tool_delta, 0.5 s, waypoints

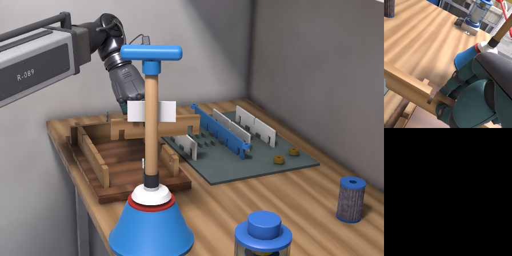R -91 536 1398, 25 96 10, 37 0 -93, 7, tips 16 37 121, 23 60 122, 7 58 123, -8 28 64, -17 31 56. Base. Camera 683, 1 37 93, 100 -2 0

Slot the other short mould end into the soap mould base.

R497503497500501500493t500513495i499495499m499490495r500500498l501500502 B449449500
